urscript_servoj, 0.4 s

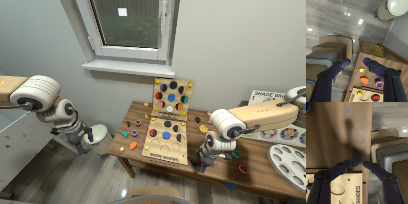R joints 87 32 -116 125 -68 -19 15, 267 -227 47, 0 0 -100, -97 25 0, 26, tips 0 -21 146, 0 21 147. L joints 109 47 -118 127 -71 2 -5, 308 301 147, 0 0 -100, 99 13 0, 27, tips 0 22 146, 0 -21 147. Torso joints 566. Base. Camera 100 1 621, 72 1 -69, 1 -100 0
servoj([1.5154, 0.5502, -2.0317, 2.1776, -1.1830, -0.3286, 0.2607]) # right
rq_move(203) # right
set_thumb([0.000, -0.021, 0.146]) # right
set_index([0.000, 0.021, 0.147]) # right
servoj([1.9083, 0.8195, -2.0630, 2.2170, -1.2400, 0.0305, -0.0952]) # left
rq_move(201) # left
set_thumb([0.000, 0.022, 0.146]) # left
set_index([0.000, -0.021, 0.147]) # left
set_torso([0.566])
set_base([0.000, 0.000, 0.0000])

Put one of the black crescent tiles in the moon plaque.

servoj([1.4788, 0.5357, -2.0374, 2.1364, -1.1683, -0.3497, 0.2691]) # right
set_thumb([0.000, -0.021, 0.147]) # right
set_index([0.000, -0.022, 0.148]) # left
set_base([0.000, 0.000, 0.0001])
